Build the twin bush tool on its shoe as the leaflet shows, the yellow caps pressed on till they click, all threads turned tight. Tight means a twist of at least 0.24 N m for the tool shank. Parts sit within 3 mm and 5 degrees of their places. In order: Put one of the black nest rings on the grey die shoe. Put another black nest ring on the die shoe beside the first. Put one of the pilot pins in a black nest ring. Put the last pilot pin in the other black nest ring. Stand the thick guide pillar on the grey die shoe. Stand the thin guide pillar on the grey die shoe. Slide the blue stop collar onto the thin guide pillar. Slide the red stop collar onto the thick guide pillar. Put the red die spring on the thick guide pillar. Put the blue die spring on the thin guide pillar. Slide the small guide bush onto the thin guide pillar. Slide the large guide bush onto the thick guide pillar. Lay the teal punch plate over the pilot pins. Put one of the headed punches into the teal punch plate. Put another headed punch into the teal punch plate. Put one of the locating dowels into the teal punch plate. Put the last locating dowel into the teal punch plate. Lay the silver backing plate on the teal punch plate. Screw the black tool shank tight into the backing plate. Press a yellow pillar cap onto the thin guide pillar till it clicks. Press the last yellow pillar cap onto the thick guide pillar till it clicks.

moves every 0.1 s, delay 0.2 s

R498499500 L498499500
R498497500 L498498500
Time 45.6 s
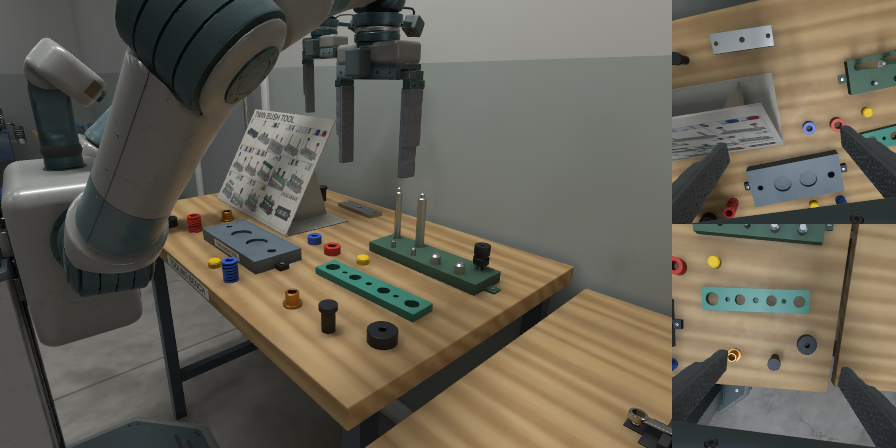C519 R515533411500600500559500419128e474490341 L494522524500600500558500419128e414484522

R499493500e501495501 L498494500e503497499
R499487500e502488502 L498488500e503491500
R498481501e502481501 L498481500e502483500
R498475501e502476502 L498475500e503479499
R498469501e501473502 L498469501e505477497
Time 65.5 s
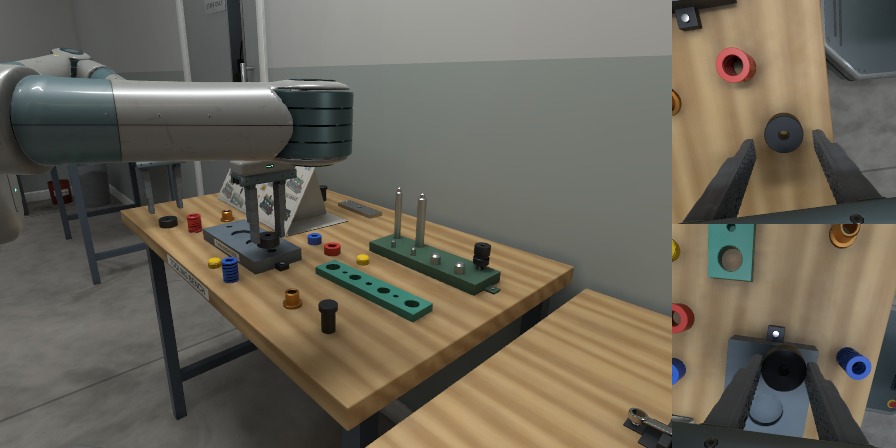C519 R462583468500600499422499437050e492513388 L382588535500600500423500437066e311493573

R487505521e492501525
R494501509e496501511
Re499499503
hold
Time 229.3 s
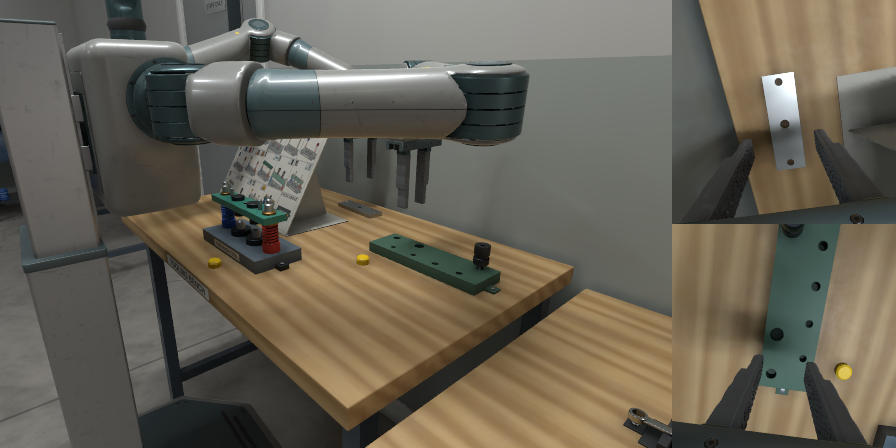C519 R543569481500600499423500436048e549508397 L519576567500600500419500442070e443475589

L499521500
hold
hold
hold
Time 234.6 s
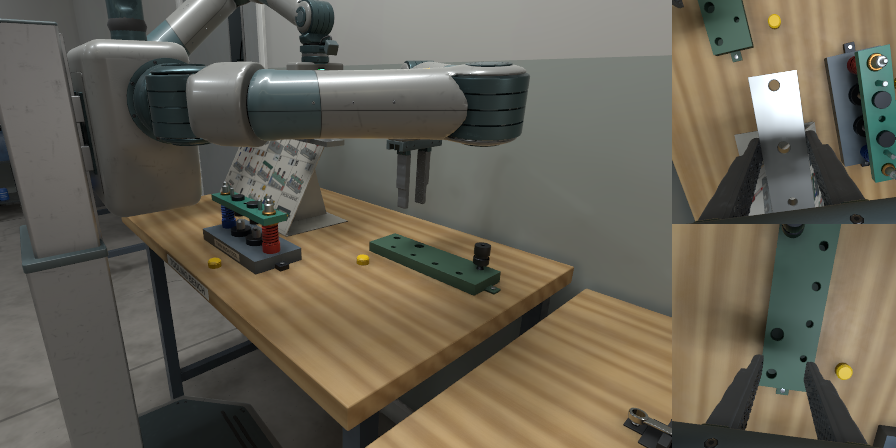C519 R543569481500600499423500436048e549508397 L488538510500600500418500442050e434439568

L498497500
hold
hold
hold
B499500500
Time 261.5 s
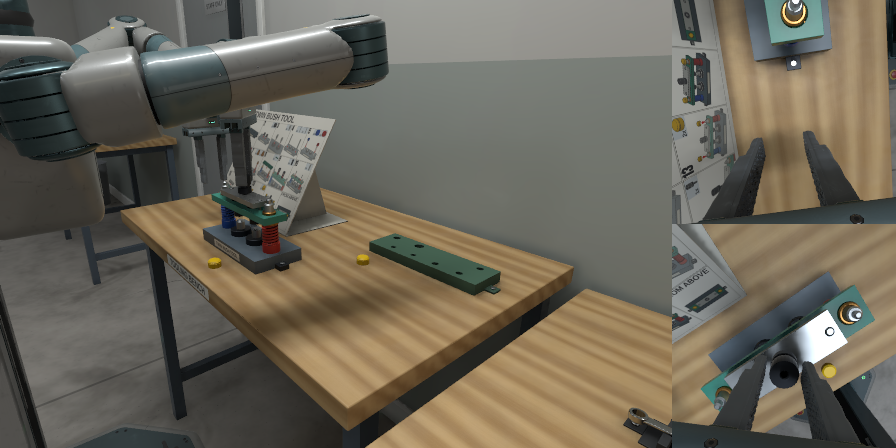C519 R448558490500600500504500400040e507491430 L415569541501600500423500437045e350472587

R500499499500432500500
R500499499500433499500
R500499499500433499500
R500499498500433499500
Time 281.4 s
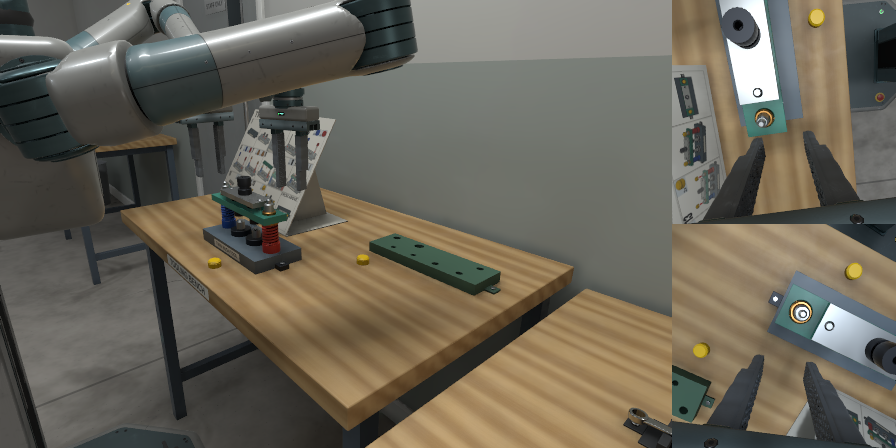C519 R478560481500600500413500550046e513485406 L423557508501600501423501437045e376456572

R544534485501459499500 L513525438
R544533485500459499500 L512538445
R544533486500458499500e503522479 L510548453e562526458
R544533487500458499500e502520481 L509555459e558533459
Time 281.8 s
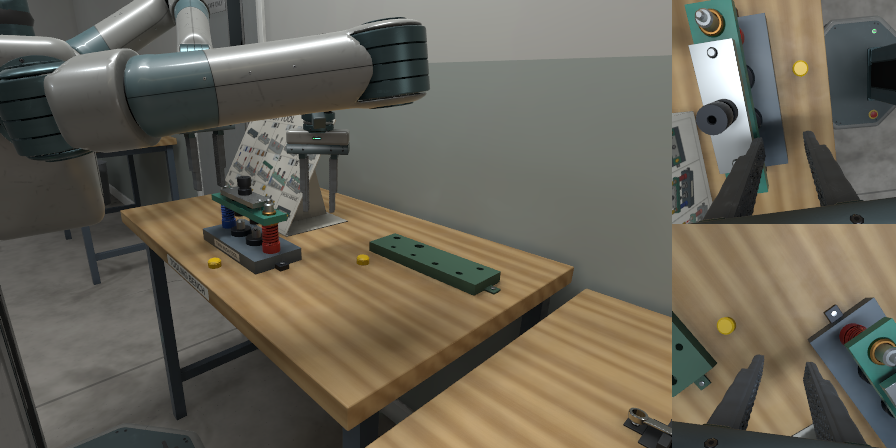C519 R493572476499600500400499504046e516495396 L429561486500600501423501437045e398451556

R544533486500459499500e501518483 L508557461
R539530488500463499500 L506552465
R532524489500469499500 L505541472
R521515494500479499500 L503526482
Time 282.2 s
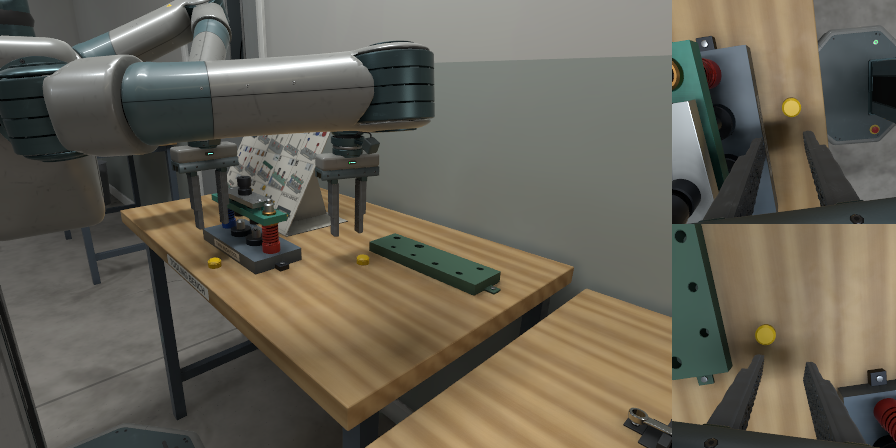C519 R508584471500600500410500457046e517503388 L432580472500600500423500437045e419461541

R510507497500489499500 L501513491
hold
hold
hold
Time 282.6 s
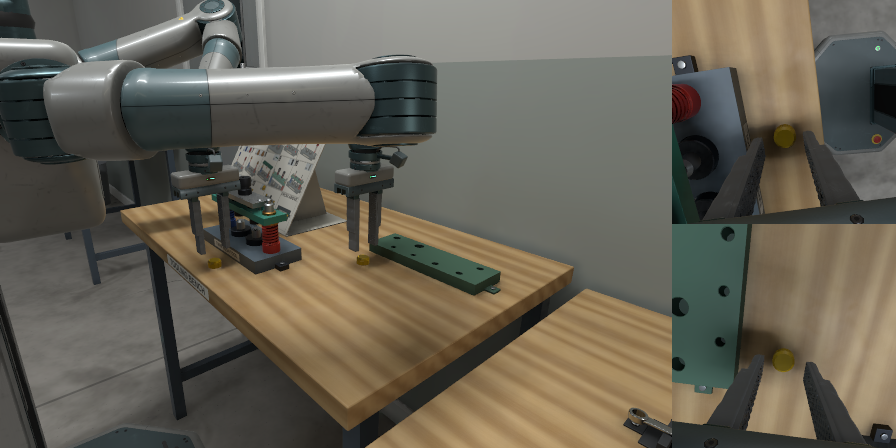C519 R516589469500600500422500437046e517506385 L434589466500600500422500437045e428470533

hold
R499499500
hold
R498498501 L498500501
R498498502 L498500502
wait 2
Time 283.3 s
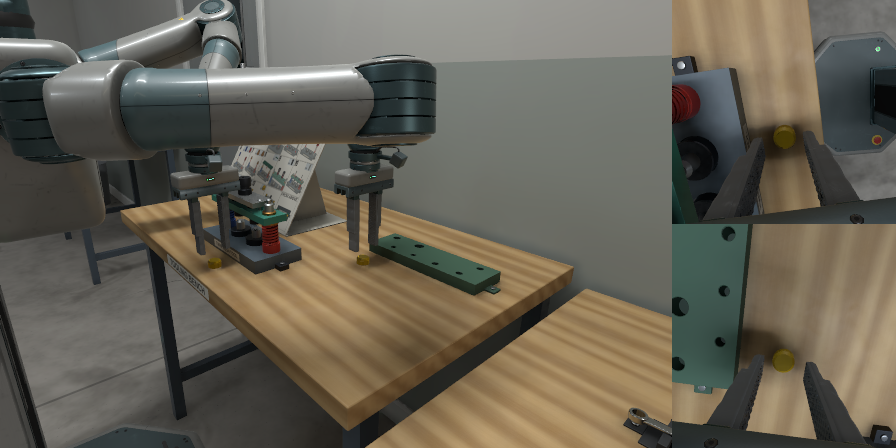C519 R516589469500600500422500437046e517507385 L434589465500600500423500437045e428470533

hold
L498500500
L498504500
L498509500
L498516500
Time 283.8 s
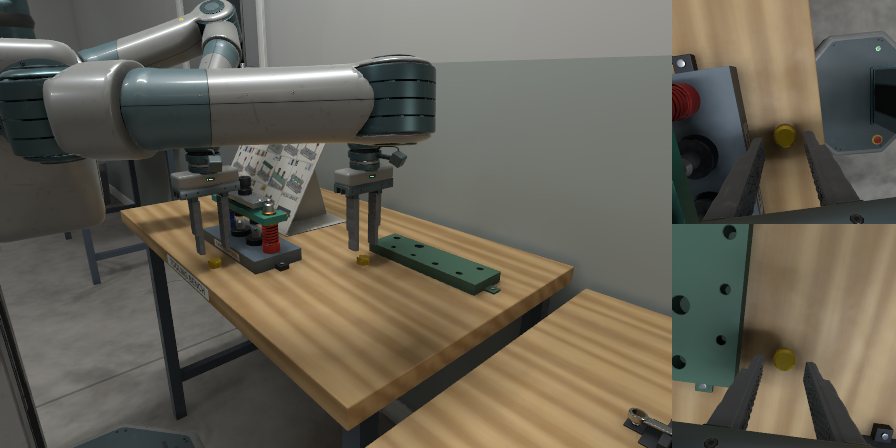C519 R516589469500600500422500437046e517507386 L433589466500600500423500437045e428470533

L498520500
L498520500
L499516500500500500500
L499509500
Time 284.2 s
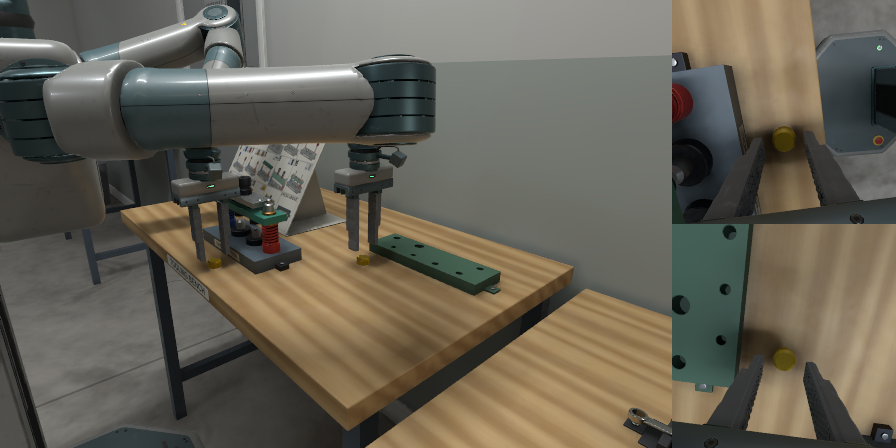C519 R516589469500600500422500437046e517507386 L433594466500600500422500437045e430474532

hold
hold
L499499500500500500460
L499499500500500500460
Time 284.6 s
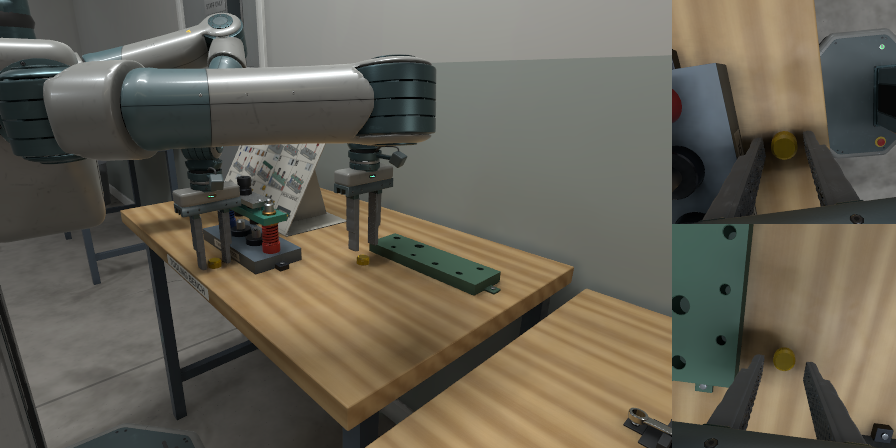C519 R516589469500600500422500437046e517507386 L433598466500600500423500437045e431478532

L499499500500500500472
hold
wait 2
L498490501
L498479503e492481504
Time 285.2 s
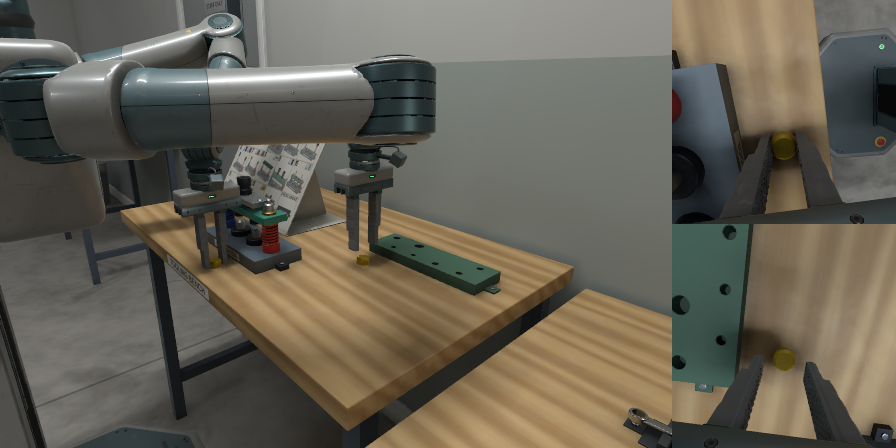C519 R516589469500600500422500437046e517507386 L433598466500600500422500437028e431478532

L498462509
L498450517
L498442524
L497441529
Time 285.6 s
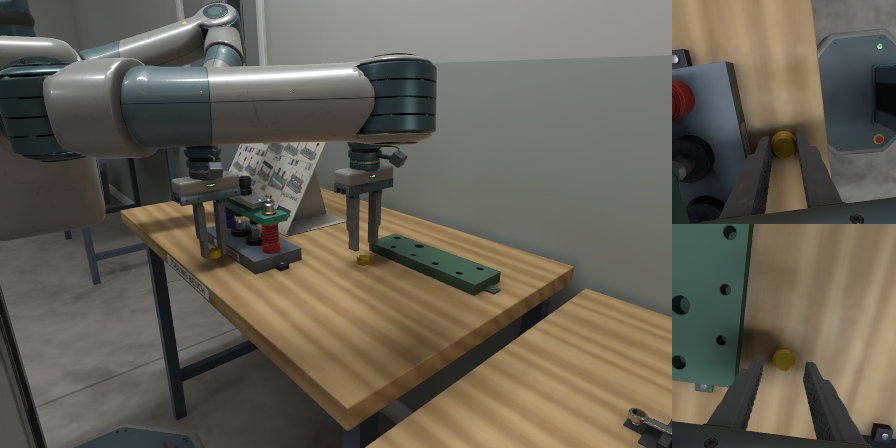C519 R516589469500600500422500437046e517506386 L433590467500600500422500437028e429473533

L497441532
L496442532e450467534
L497443533e448471532
L497445534
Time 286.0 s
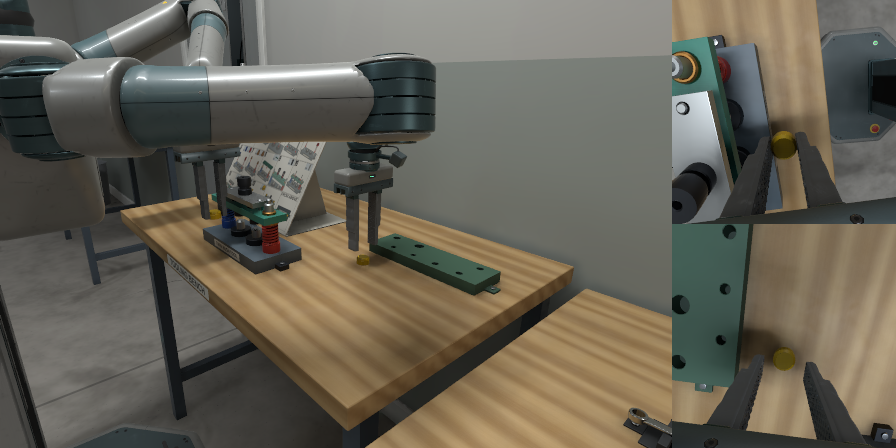C519 R516589469500600500422500437046e517506386 L433571477500600500422500437028e415459544

L496458540
L496473548
L496496555
L496511557e465521538
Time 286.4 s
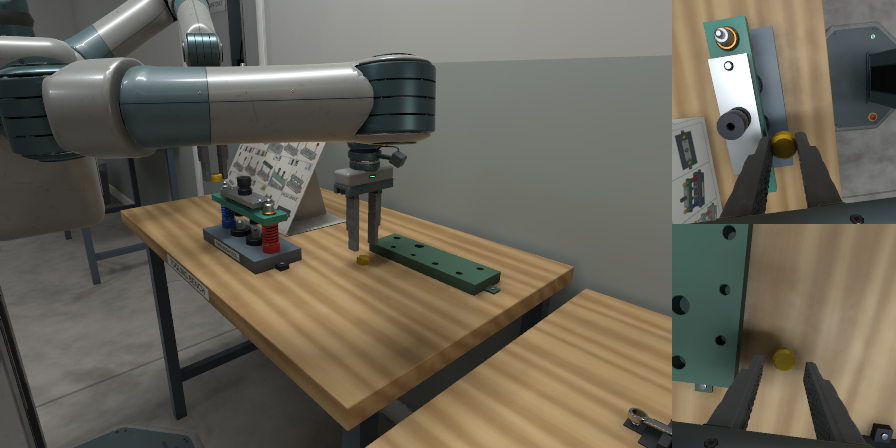C519 R516589469500600500422500437046e517506386 L432553489500600500422500437028e397450555

L496518549e474521530
L497515537e481516521
L498509521
hold
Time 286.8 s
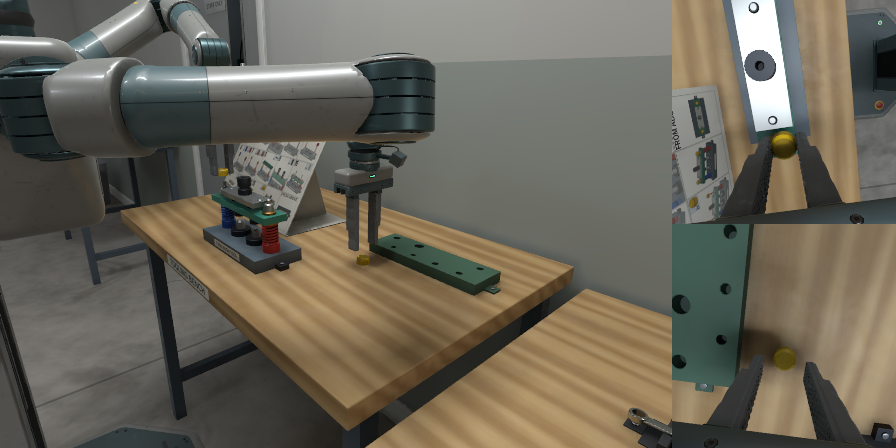C519 R516589470500600500422500437046e517506386 L431556507500600499422499437028e384455568

hold
hold
hold
hold
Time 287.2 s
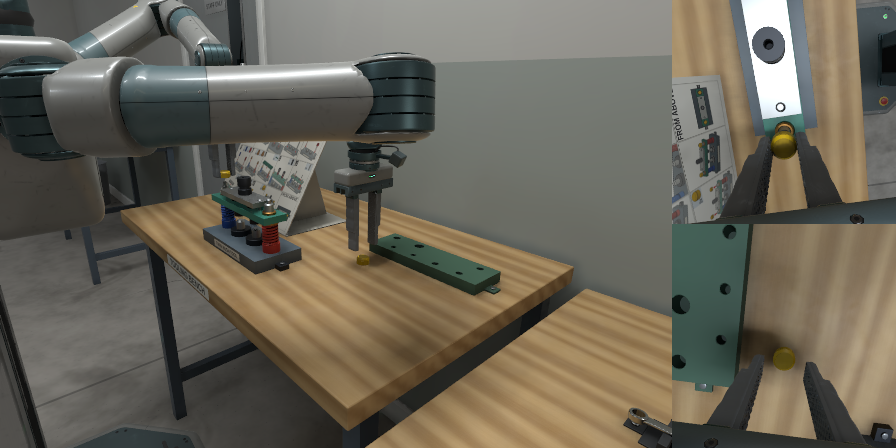C519 R516589469500600500422500437046e517506386 L431558511500600500422500437028e381458571

R499504500 L498502500
R499509499 L499504499
R499517499 L499507499
R499520500 L499508499
R499520500 L499509499
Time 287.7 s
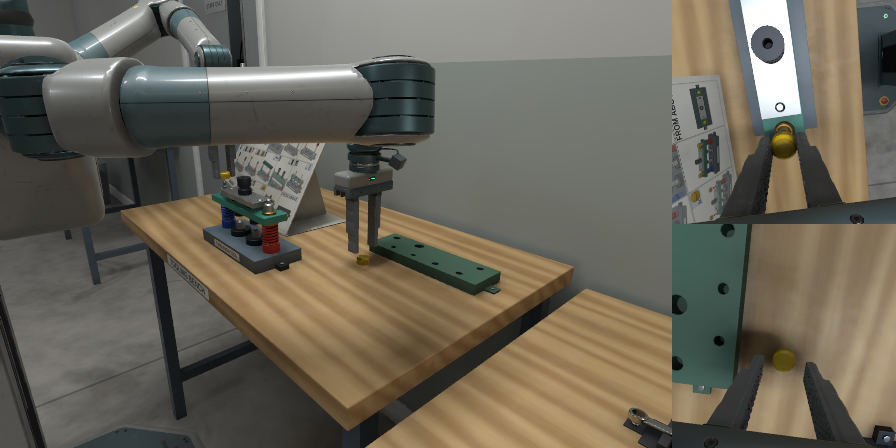C519 R515591469500600500422500437046e517507386 L431559511500600500422500437028e381458571

R499516500 L498509500
R499509500501499500500 L498509500
L497509500
L497509500
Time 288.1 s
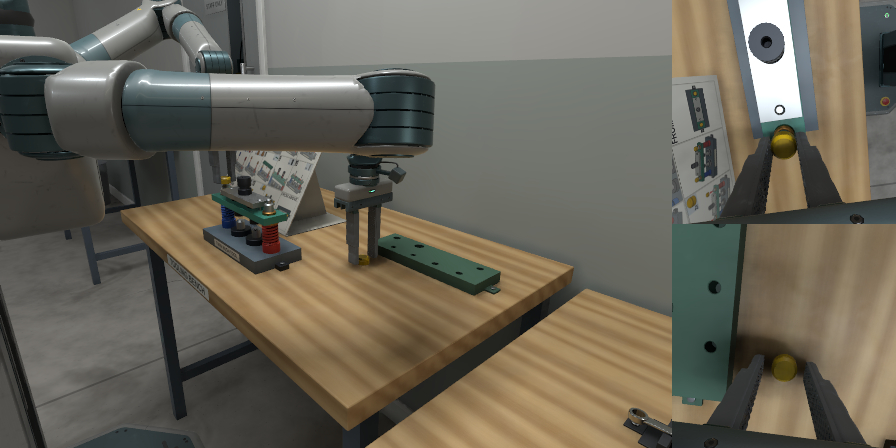C519 R516597469500600500422500437046e517511387 L431562511500600500422500437028e383460572

R499499499500500500500 L497510500
hold
R500500500500500500460
R499499500500500500460
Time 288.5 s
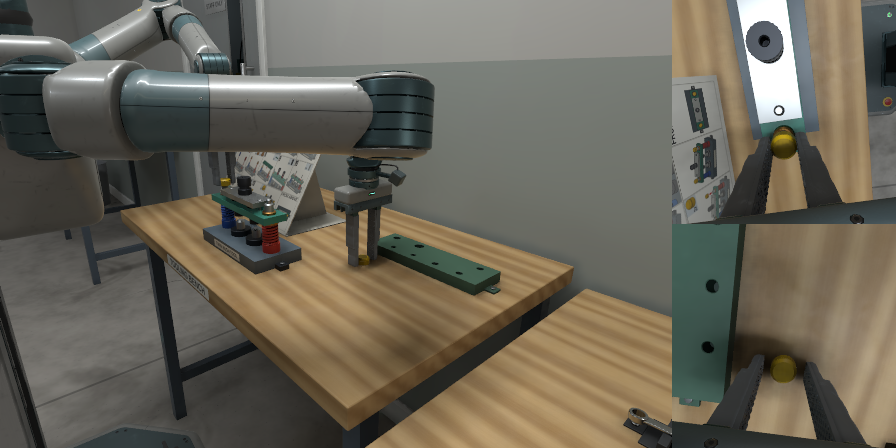C519 R515598469500600501423500436046e517511386 L431563511501600500422501437028e383460572

R499499501500500500468
hold
hold
hold
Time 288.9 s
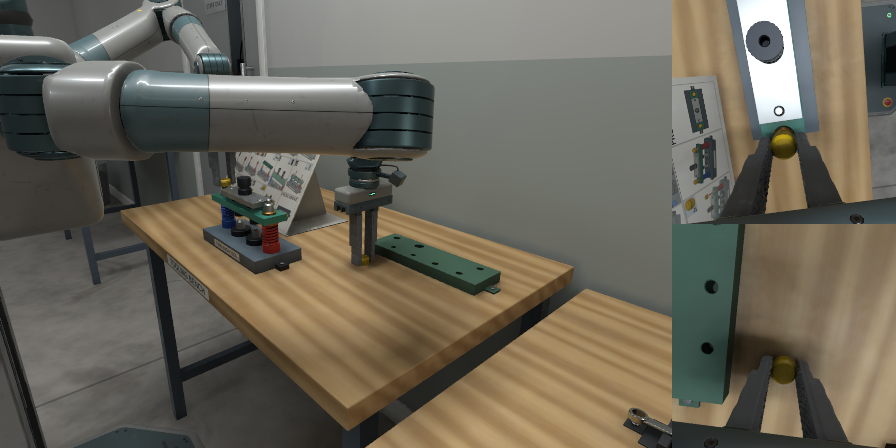C519 R515598469500600500423500436028e517511386 L431563511501600500422501437028e383461572

R499499500
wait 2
R497488500 L498504500
R492477500 L498500500500500501513
R479463501
R465456500
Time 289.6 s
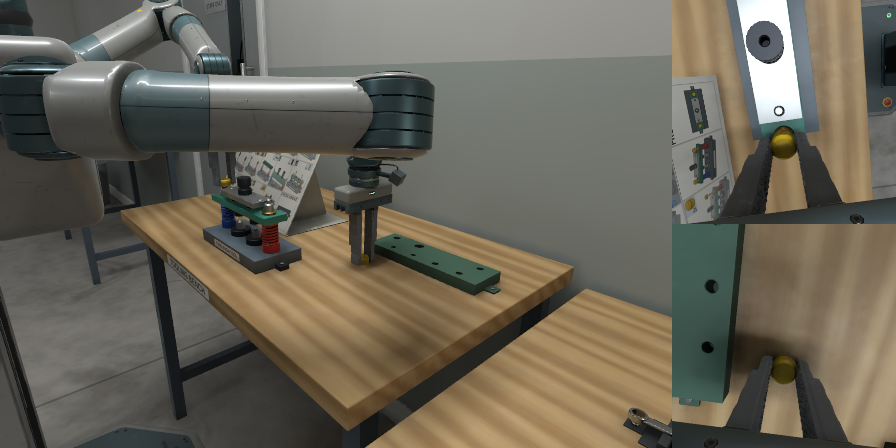C519 R515597469500600500423500436028e517511386 L431563511501600500422501437029e383461572

R453451500 L498497499
R449451499e498472510 L498496499
R447452500 L499488500e496493498
R448453500 L498479502e489488499
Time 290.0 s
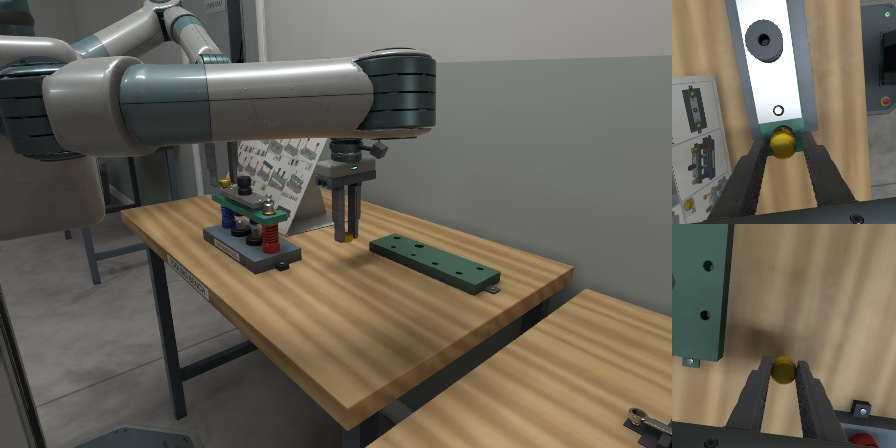C519 R504582469501600501423501436028e517505385 L430563511500600500422500437041e383461572

R447453501 L493475514e475489507
R446454500 L485481528500500500519e462499517
R444460501 L477498543e453513526
R442469501 L473515552e450525530
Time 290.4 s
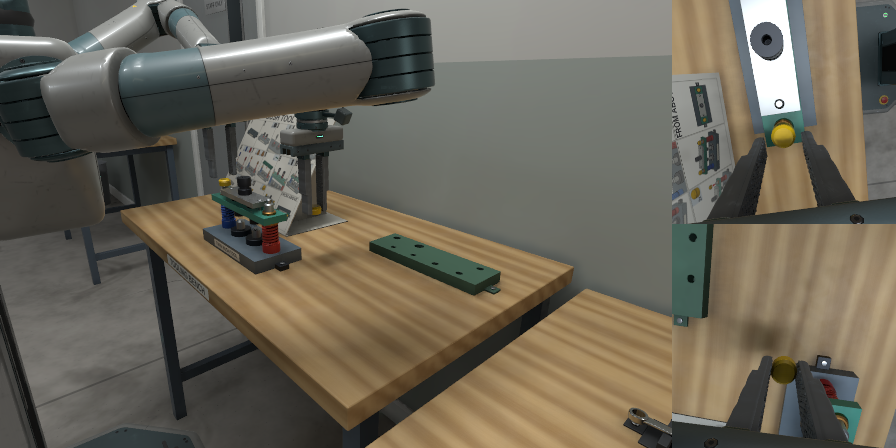C519 R487567469501600501423501436028e516494389 L430557513500600500422500437041e380457572

R448484501 L471527555e450532530
R459497500 L472531554e451534527
R475503500 L476527545e457529521
R488503499 L482520534e468522514
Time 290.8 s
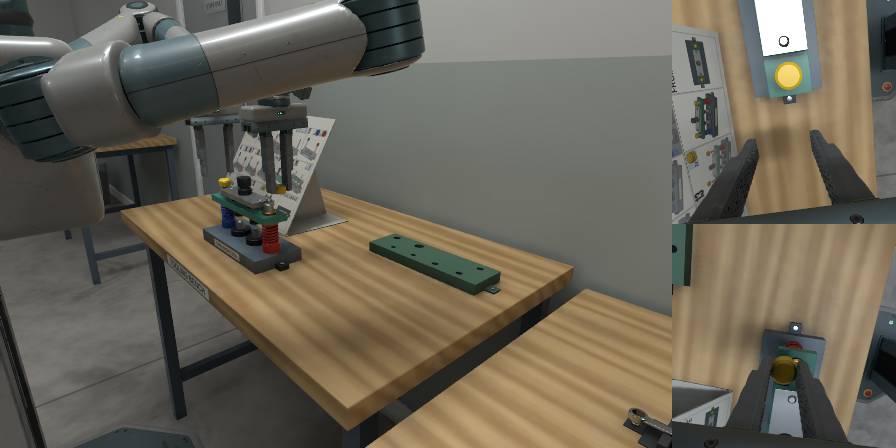C519 R469557470501600501423501436028e514485397 L421562530500600500422500437060e363464581

L489511519e482512507
L495504508
hold
hold
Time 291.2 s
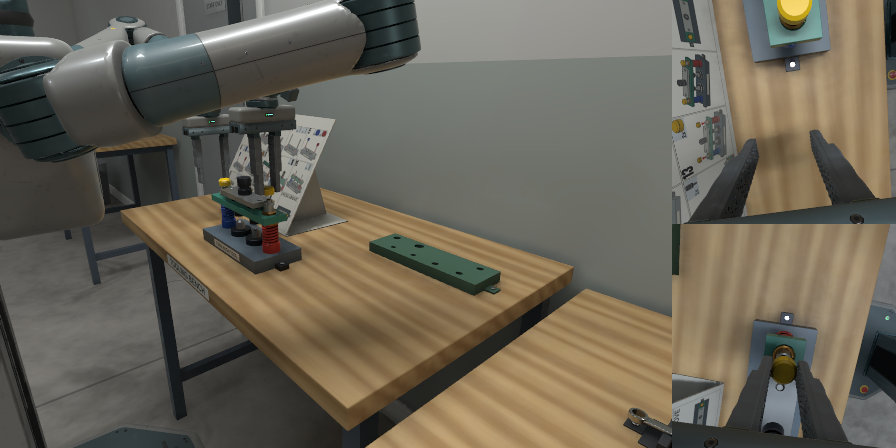C519 R464558470500600500423500436028e514484401 L415568541500600499422500437060e350472587

hold
R499499499
hold
L500499498
R499500498
hold
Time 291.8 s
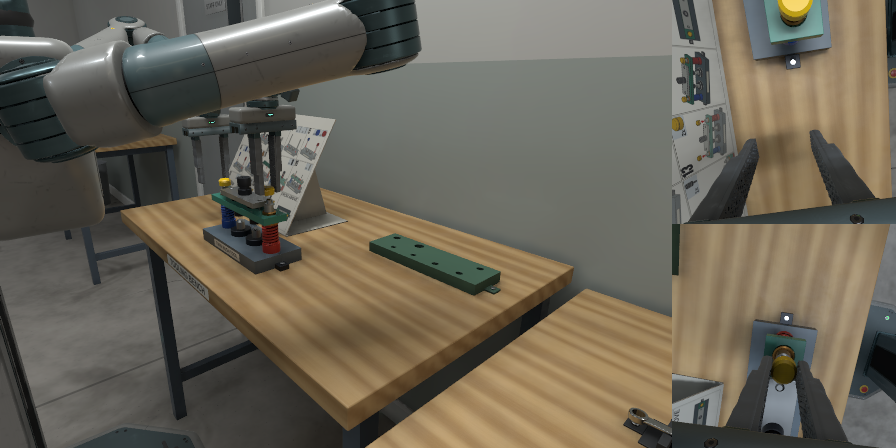C519 R464558470500600500423500436028e514485401 L415569542500600500422500437060e350472587

hold
hold
R500501500
R500504500
R500507500
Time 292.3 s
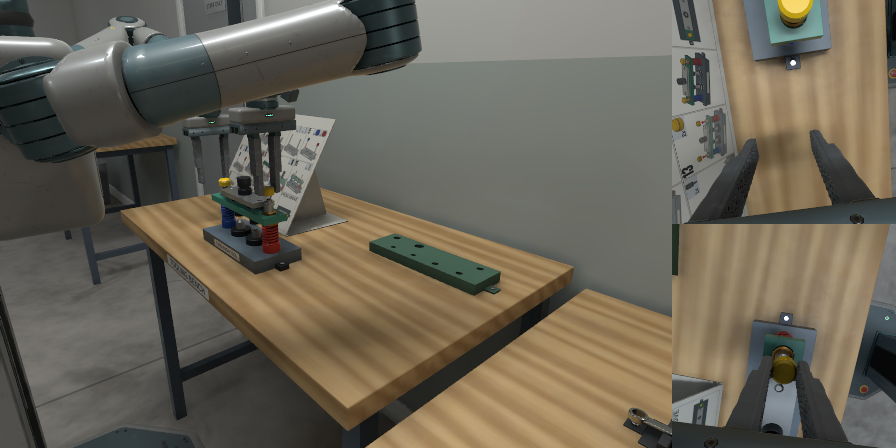C519 R464558470500600500423500436028e514485401 L415569541500600500422500437060e350472587

R500509500
R500509499
R499509499
R499509498
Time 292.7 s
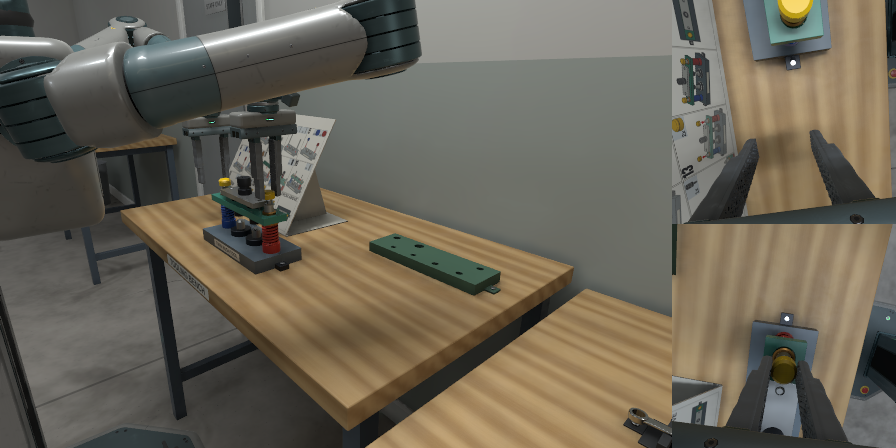C519 R464561470500600500423500436028e514486401 L415569541500600500422500437060e350472587

R499509498
R499508498
R499510498
hold
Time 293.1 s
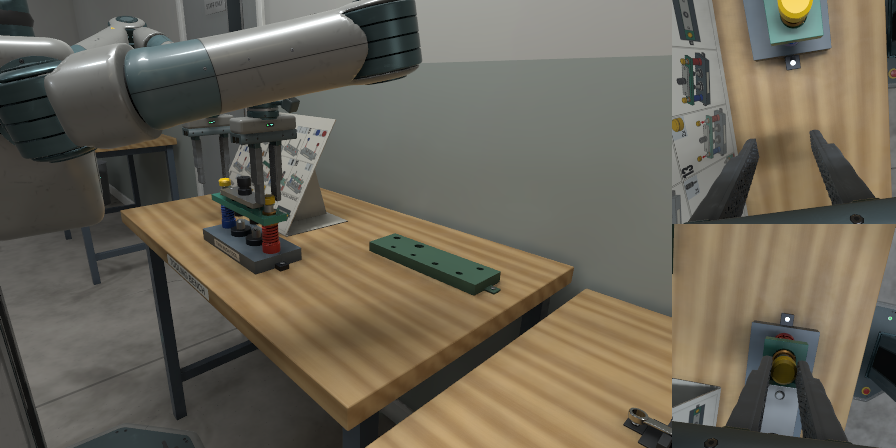C519 R464563470500600501423501436028e514488402 L415568541500600500422500437060e350472587

hold
R499510497
hold
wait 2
R499504498
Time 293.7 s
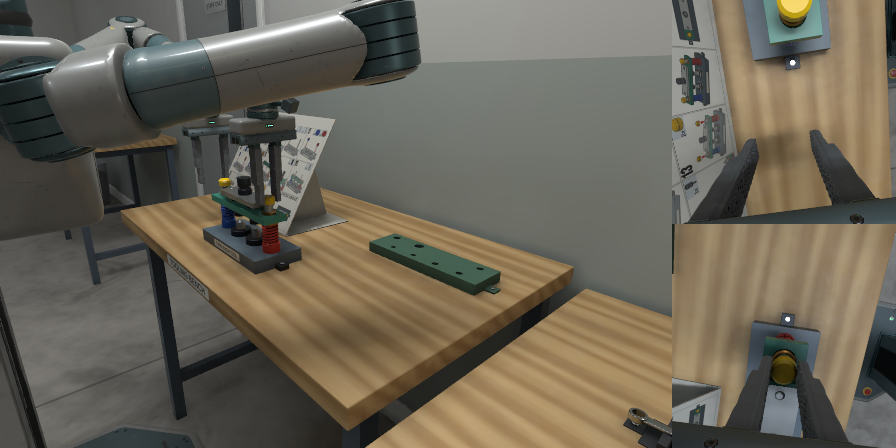C519 R464563470501600501423501436028e514488401 L415569541500600500422500437060e350472587

R499500498499501501513
hold
R499498499
hold
R499496499
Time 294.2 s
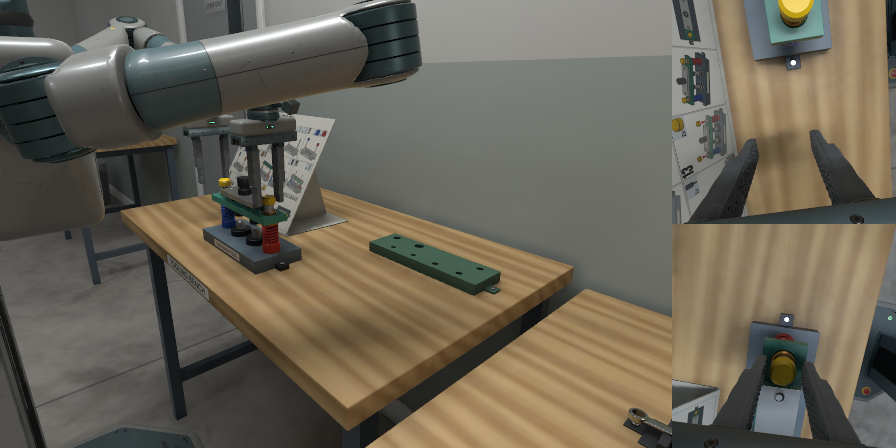C519 R464564470500600500422500437041e514489402 L415569542500600500422500437060e350472587

R500489499
R502479497
R510470487
R520468473500500500519
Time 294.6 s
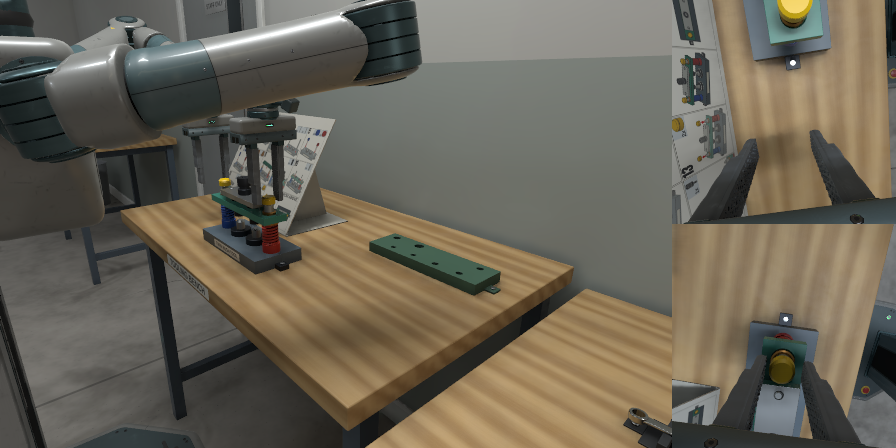C519 R464563470500600500422500437041e514488402 L415568541500600500422500437060e350472587

R531473459e499492442
R538479451
R541485448
R539488449
